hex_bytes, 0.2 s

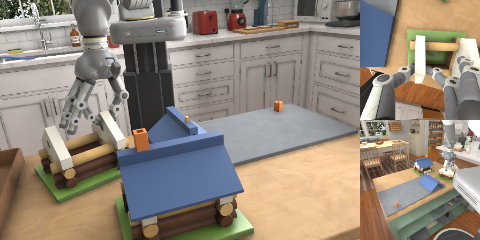R -224 273 769, -3 100 -4, -78 -5 -62, 18, tips 0 -23 175, 30 99 175, 0 19 177, -30 99 175. Base. Camera 410, -3 36 93, 100 7 0

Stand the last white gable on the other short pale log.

800800800800800800DC980073983780080080080092486A800800800800800800
